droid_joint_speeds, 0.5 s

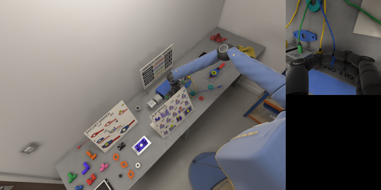R joints 85 7 -122 74 -69 -12 51, 853 -47 842, 19 -28 -94, -30 90 -32, 4, tips 0 -15 159, 15 10 159, -15 12 160. Torso joints 870. Base. Camera 139 513 2245, 51 -14 -85, -47 -87 -14

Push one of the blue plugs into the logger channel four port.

[0.01, 0.04, 0.01, 0.10, -0.01, -0.04, 0.06, 1.00, 0.000, 0.000, 0.000, 0.000, 0.000, 0.000, 0.000, 0.000, 0.000, 0.000, 0.001, 0.000, 0.001]
